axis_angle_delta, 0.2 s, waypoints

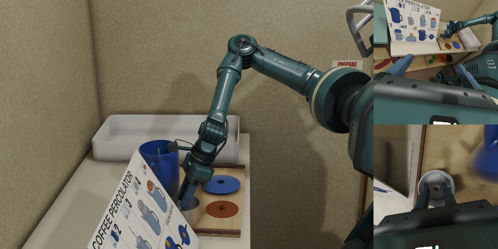R 488 -299 70, 41 -6 -91, -15 -99 0, 31. L 256 257 373, 45 -74 -50, -79 -59 17, 110. Base. Camera 905 884 771, -32 -88 -36, -93 36 -4

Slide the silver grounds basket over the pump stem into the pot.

right position: 0.0 0.0 -1.8; rotation: 0.11 -0.15 -0.98 0.8
left position: 0.0 0.0 0.0
base: 0.0 0.0 0.0
